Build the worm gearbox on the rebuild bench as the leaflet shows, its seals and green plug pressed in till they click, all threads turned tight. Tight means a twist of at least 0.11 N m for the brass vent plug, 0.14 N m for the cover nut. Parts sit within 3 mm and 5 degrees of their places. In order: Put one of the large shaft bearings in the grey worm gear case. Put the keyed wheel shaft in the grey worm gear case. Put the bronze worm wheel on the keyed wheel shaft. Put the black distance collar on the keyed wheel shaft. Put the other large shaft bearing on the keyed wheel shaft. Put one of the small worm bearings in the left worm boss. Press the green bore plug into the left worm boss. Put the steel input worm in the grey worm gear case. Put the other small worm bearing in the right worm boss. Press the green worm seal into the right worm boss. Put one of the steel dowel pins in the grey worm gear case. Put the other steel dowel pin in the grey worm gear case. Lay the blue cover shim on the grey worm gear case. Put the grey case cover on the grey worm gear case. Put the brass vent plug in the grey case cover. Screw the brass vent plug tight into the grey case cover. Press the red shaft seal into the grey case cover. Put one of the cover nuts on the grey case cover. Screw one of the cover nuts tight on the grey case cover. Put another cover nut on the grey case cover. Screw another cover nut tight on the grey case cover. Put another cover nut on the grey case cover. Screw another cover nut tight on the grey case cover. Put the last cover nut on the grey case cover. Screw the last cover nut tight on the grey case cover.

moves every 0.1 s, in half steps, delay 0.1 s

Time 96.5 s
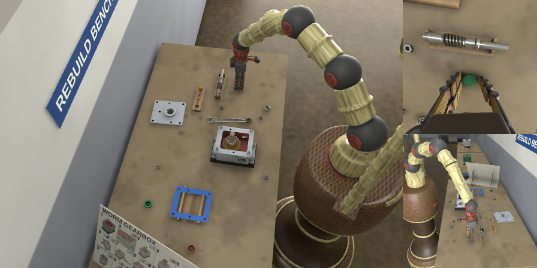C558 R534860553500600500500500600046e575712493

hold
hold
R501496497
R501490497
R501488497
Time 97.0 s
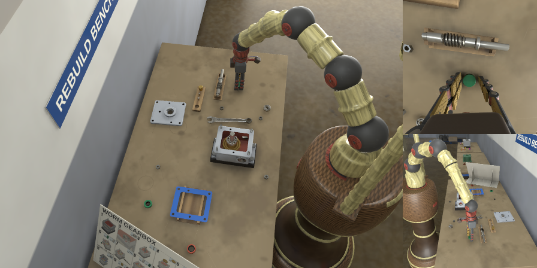C558 R534860553500600500500500600046e575713493

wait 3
R501496497
hold
hold
R503494496
hold
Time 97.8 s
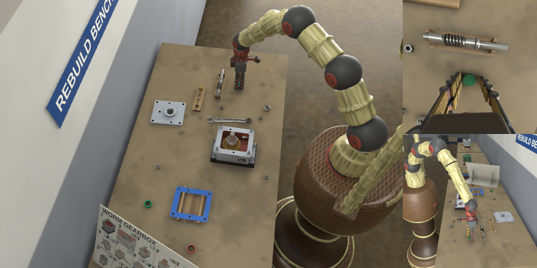C558 R534859553500600500500500600046e575711493

hold
hold
R499496498500500500460
R499496498500500500460
R501496497500500500460
hold
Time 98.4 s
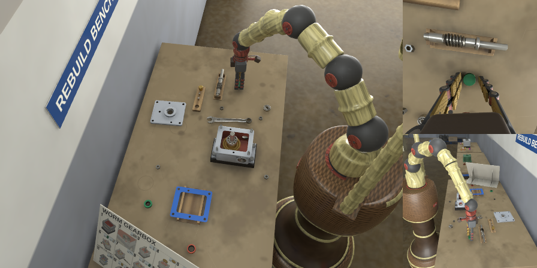C558 R534858553500600500500500600046e575711493

R501496497500500500460
R501496497500500500462
hold
hold
hold
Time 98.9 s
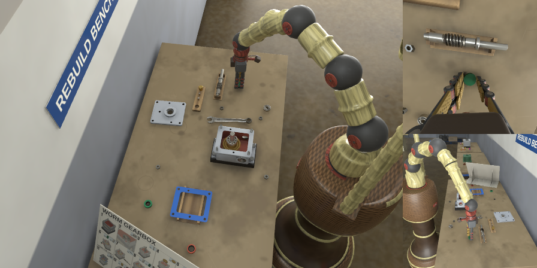C558 R534858553500600500500500600034e575711493

hold
hold
hold
R501462493504496500500
R501426488508490498500
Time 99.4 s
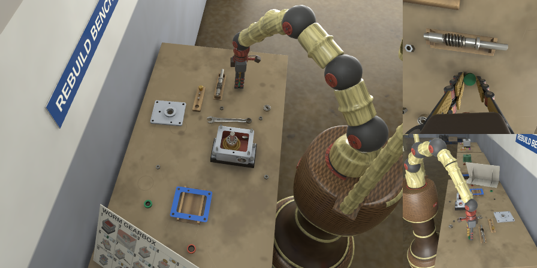C558 R534858553500600500500500600033e575711493

R500398469514484497500
R498392443520478495500
R494394422524472490500
R494404409525470487500
R495418402525470487500
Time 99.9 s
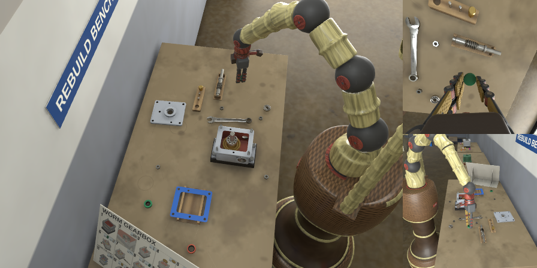C558 R533834542502599516483485597033e579689475

R493424398524470486500
R494432391525470483500
R495436388526468480500
R494442386528468479500
R493448385529468477500
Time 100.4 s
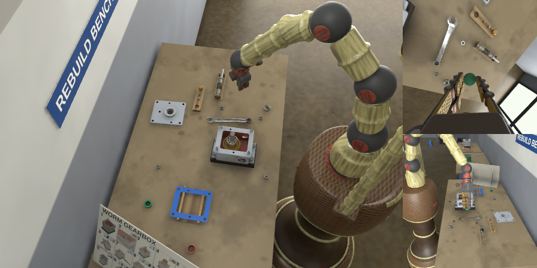C558 R531814514507591541452467581033e584672445

R494458382528470475500
R492468378529470472500
R494480377527472469500
R493490376526474467500
R493504376528476466500
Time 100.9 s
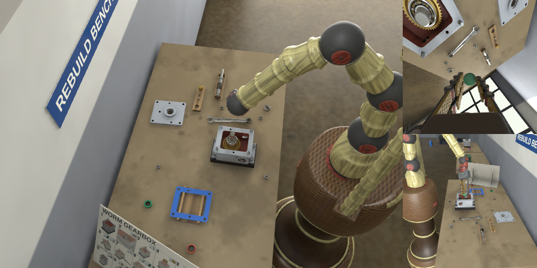C558 R529804481511574567423464553033e583669422

R493514376528476466500
R494528377527478464500
R496538381526482462500
R497548383525484461500
R496554386525486461500
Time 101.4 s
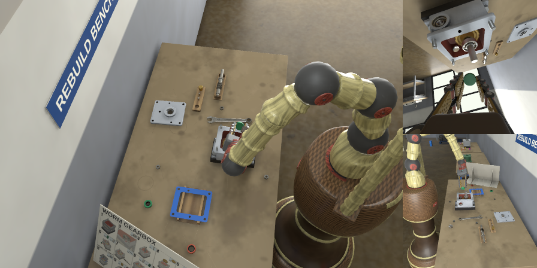C558 R526809448515549586405482527033e565682399

R496562390523488461500
R498570394523490461500
R500576399522492464500
R502580407520494465500
R506578432516496470500
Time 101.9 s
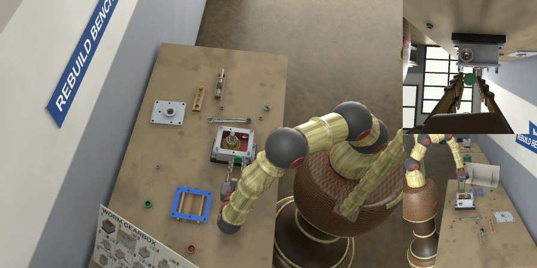C558 R523826418517522596402512515033e548713370

R512574467514498475500
R517556521512498478500
R522538565512498478500
R521520581509500482500
R518508571507500487500
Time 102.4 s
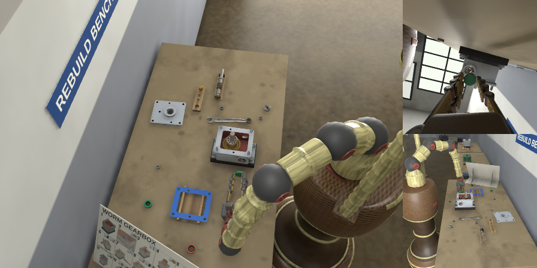C558 R526843414517504598407532515033e541739362

R511498539
Re480506496
hold
hold
R505500515500502500500
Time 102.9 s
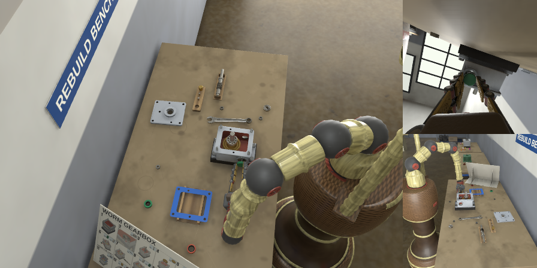C558 R528844424517500599409537516033e537741366

R507500528
R507498523502500508500
R506498512504500521500
R504496504504500525500
R503496505504500525500
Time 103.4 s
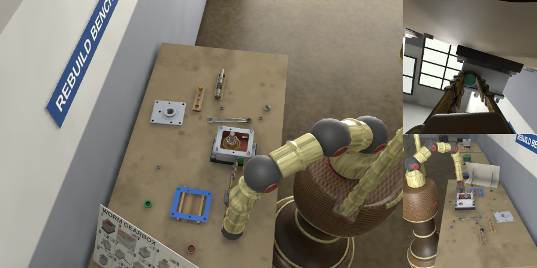C558 R529844428518500598406530517033e536741369

R504498507505500524500
R505498509506500526500
R505498509504500525500
R505498509503500523500
R505498509501500515500
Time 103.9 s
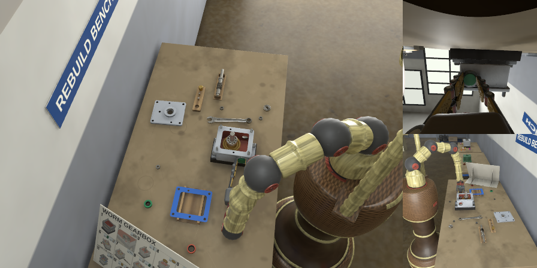C558 R529844429518499598402507518033e537741370

hold
Re490506498
hold
R505498509500500500500
R505498511
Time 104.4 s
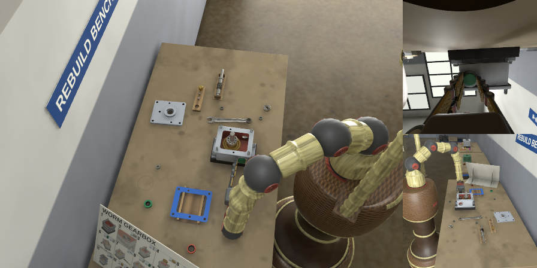C558 R529844429518500598402500518033e536741370

R506498517
R506498521
R507498523
hold
hold
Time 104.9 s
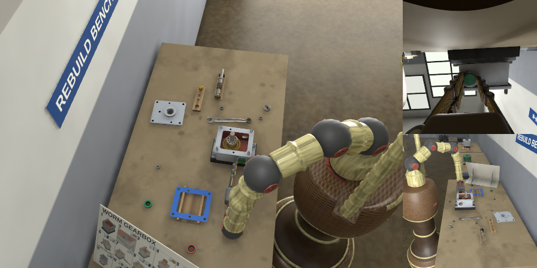C558 R529844429518500598402500518033e536741370

R504500512
R504500504500500500510
R504500503500500500509
hold
hold
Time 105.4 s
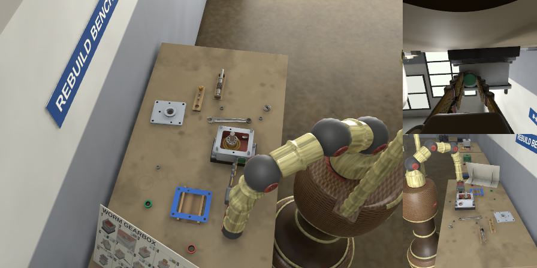C558 R529844429518500598402500518035e536741370

hold
hold
hold
R503498492
R501498484500500500490
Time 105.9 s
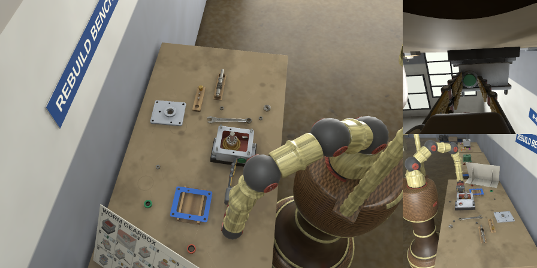C558 R529845429518499598402500518042e536741370

R499496485500500500460
R501496493498500501461
hold
R504498503500500500500
hold
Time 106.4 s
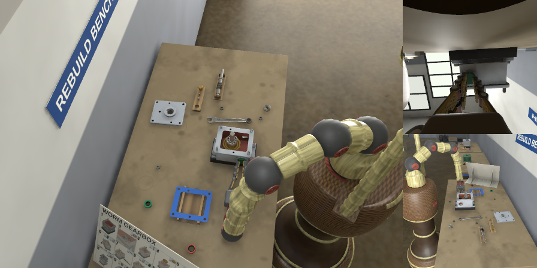C558 R528845426518500598402500518010e537741368

hold
R502496499
R503496501
R505496511
R507496523
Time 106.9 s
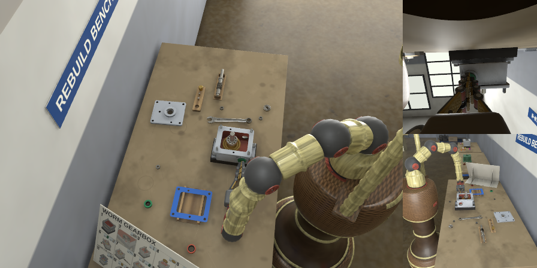C558 R528845427518500598402500518000e537742368

R507498528
R508498529
R509498540
R511498548
R511498548
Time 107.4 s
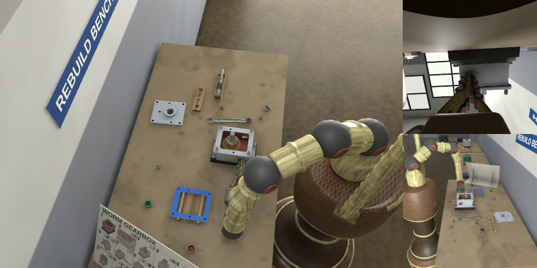C558 R529845429518500598402500518000e536741371

R511498548
hold
hold
R505498520
R498496487499498503530
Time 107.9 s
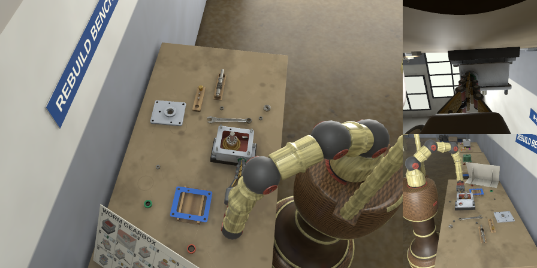C558 R529845429518500598402500518000e536740371

R481484454488498517500
R461468419478496536500
R445450400467498550500
R435438407461502560500
R427430423455508566500
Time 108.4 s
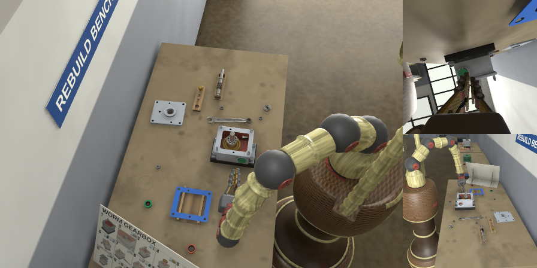C558 R519837413513523596405475519006e543727365

R427428431448512566500
R426426434446518566500
R426426434444526562500
R429428435442532558500
R429428435439536553500
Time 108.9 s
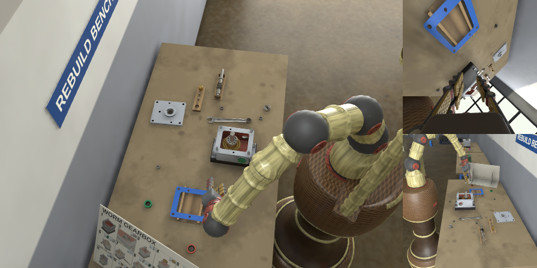C558 R498819393499569572439442554036e559693374

R430428437438540547500
R429428439436542541500
R427430436435546535500
R425430432432548530500
R422436430430550522500
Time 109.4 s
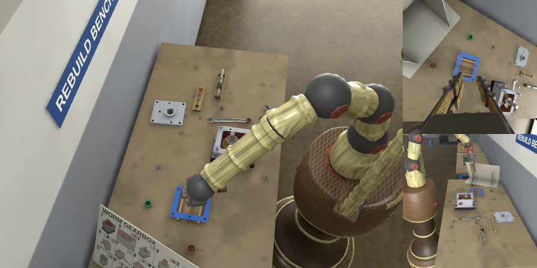C558 R477800375485595526491473596036e571676389

R417438425429550515500
R415448420431546506500
R413462416434544502500
R420496417438538498500
R434526423446532496500
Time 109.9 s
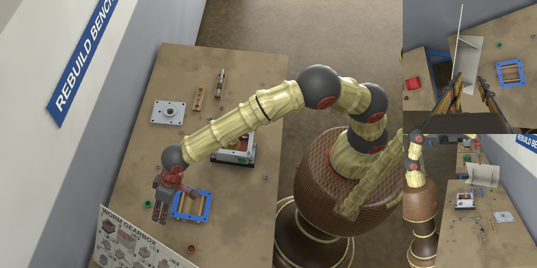C558 R454787354475594475535533588036e566676396

R458546443464520496500
R479550463481508498500
R495532482
R506514495
hold
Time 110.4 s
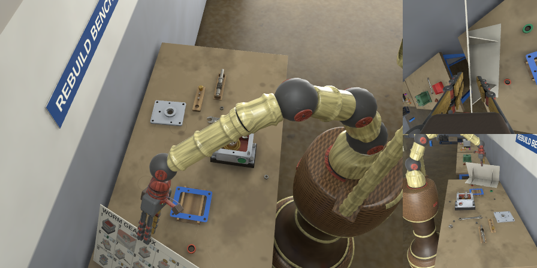C558 R444796343473587458547550573036e555686395

R505500502
hold
hold
R503500501
R505498502
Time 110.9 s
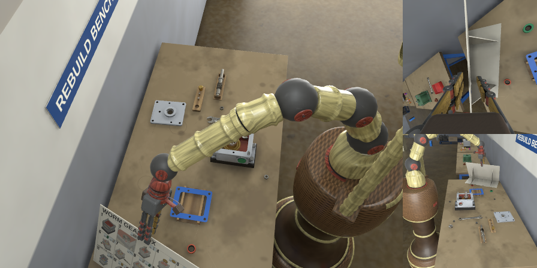C558 R444797343473587458546550573036e555686395

hold
R505496502
hold
hold
R497512490
